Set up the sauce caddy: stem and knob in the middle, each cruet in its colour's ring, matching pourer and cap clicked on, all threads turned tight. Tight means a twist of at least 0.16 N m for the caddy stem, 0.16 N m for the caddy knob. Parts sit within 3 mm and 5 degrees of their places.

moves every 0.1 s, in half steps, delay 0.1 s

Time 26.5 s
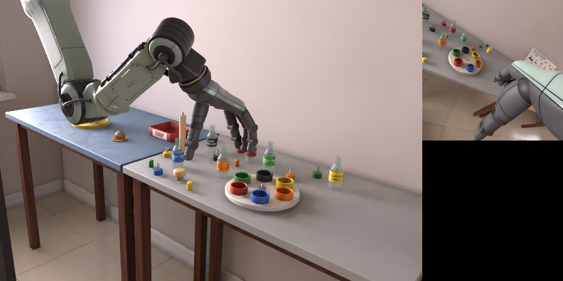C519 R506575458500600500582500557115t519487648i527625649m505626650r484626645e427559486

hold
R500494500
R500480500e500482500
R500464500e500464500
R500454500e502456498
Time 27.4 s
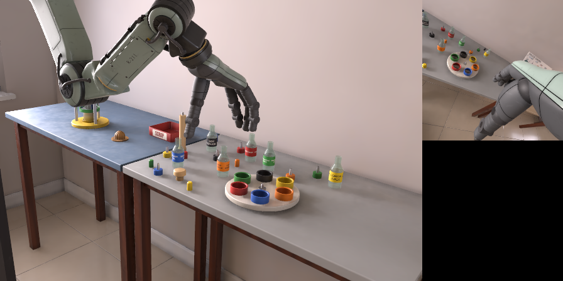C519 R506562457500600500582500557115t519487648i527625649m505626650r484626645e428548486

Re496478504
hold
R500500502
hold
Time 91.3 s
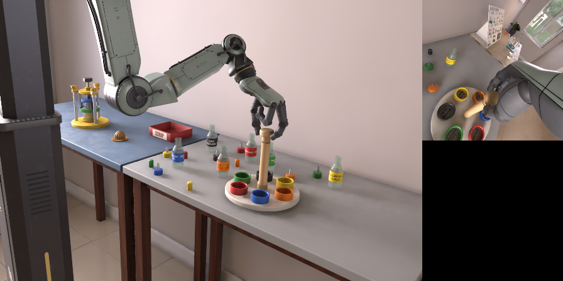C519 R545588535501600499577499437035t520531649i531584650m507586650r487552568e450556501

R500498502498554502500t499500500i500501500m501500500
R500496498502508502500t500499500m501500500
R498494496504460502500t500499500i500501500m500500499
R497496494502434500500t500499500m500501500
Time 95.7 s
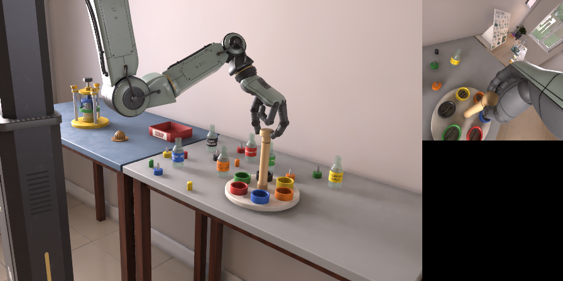C519 R545588534500600501582501443034t519530649i531582650m508582650r487551567e449556499

R500502502498566502500t500501500i499500500m500500501r500500499
R500502502498546502500t499500500m500501500r500500499
Rt500499500i500501500
Ri500501500m500500499
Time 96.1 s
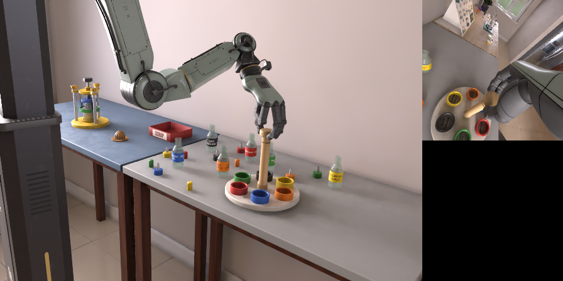C519 R545588535500600500552500414036t519529649i530583650m508585650r487551567e459554508

Rt500498500i500502500m500501500
Rt500494500i500505500m500504500r500499502
R500500502500502500500t500494500i500507500m500507500r500498506
Ri500504500m500504500r500499506
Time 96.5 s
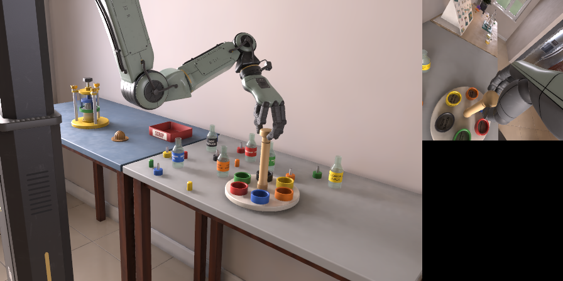C519 R545588535500600500551500414044t519525649i531588650m508588650r487551568e459554508

R500500500500498500500r500499507
R500498498500476500500r500499506
R498496498500452500500r500499505
R498498498502434500500r500499503
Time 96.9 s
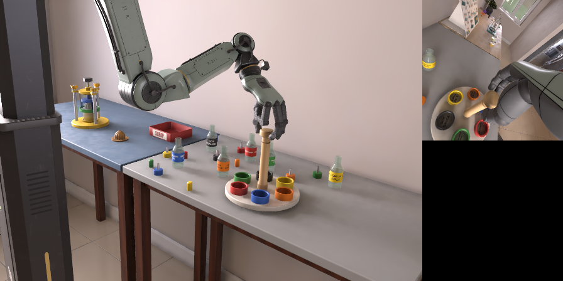C519 R545588535500600500562500421049t519522649i531590650m508590650r487549577e458554507

R498500498502426500500r500500502
R498500498500424498500
R500500500500426498500
R500500500502430498500
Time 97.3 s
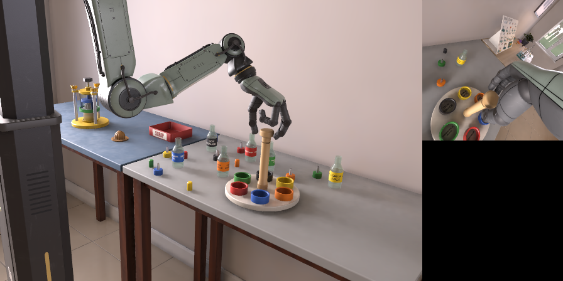C519 R544588534499600499594500466049t519522649i531590650m508590650r487549579e447557498

R500500500502434500500
R500500498500438500500
R500500498502438498500
R500500498502438498500
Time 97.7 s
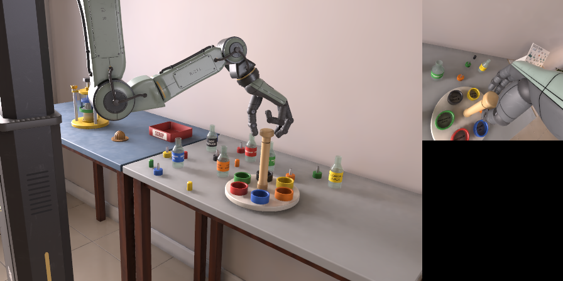C519 R545588534499600499599501516049t519522649i531590650m508590650r487549580e441557493

R500500500500440500500
R500500500500440500500
R500500498502438500500
R502500498502436500500
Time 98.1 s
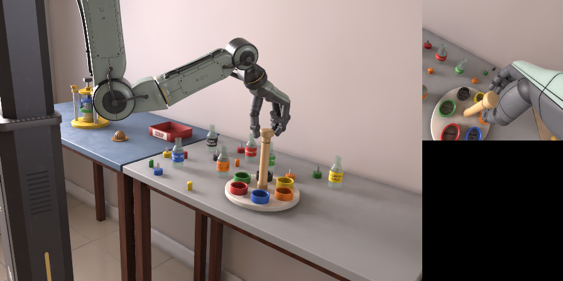C519 R544588534500600500580500559049t519522649i531590650m508590650r487549580e443557493

R502500498500434502500t500501500m500499500
R502500500500428502500t500505500i500496500m500496500
R500500500500424500500i500495500m500495500
R500500500500422500500t500505500i500495500m500495500
